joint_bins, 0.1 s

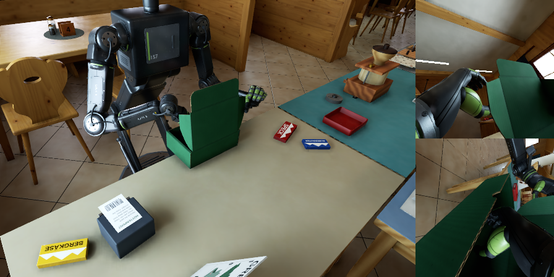R joints 19 25 -42 119 35 -69 -53, 411 -32 803, 54 -4 -84, -5 100 -8, 61, tips 15 8 124, 21 83 126, 4 86 125, -12 86 122, -27 88 109. L joints 3 13 7 96 133 -56 -86, 474 154 969, 52 -85 -9, -21 -2 -98, 52, tips 13 -13 124, 21 -80 126, 4 -80 125, -13 -81 122, -28 -83 109. Torso joints 399. Base. Camera 1067 -601 1517, -58 53 -62, 64 77 6

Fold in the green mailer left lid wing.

128 128 128 128 128 128 128 175 128 128 128 128 128 128 128 128 128 128 128 128 128 128 128 126 121 126 131 127 122 118 138 128 128 128 128 128 128 128 128 128 128 128 128 128 128 128 128 128 128 128
